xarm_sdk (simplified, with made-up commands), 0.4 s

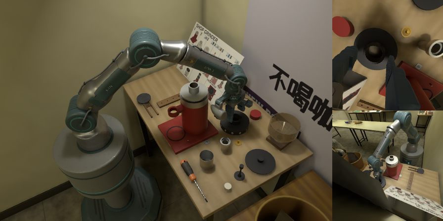R 651 -146 76, 0 0 -100, -93 -38 0, 70. Base. Camera 206 -814 980, 15 67 -73, 94 -32 -10
arm.set_servo_cartesian([651.1, -146.3, 75.6, -179.9, 0.1, -67.8])
arm.set_gripper_position(664)
base.move(0.0, 0.0, 0.0)

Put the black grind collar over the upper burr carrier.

arm.set_servo_cartesian([654.1, -145.4, 66.9, -179.9, 0.1, -67.8])
base.move(0.0, 0.2, 0.0)
